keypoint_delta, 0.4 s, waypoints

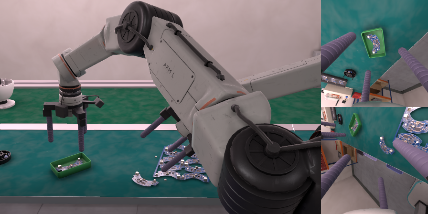R -7 493 865, -70 70 11, 50 37 78, 116. L -288 507 969, -8 100 3, 60 7 -79, 116. Camera 616, 0 38 92, 100 1 0

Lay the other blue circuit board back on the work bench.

done
